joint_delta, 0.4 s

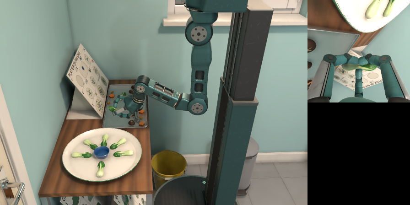R joints 10 -10 124 -10 -99 -7, 446 -93 88, 79 -20 -58, 60 8 80, 13, tips 0 -9 136, 5 3 136, -25 15 137. Torso joints 690. Base. Camera 300 1148 935, -3 -84 -54, -100 3 1

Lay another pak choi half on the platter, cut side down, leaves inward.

R351495471310572346488t500504497i495497496m506496497 B500500500
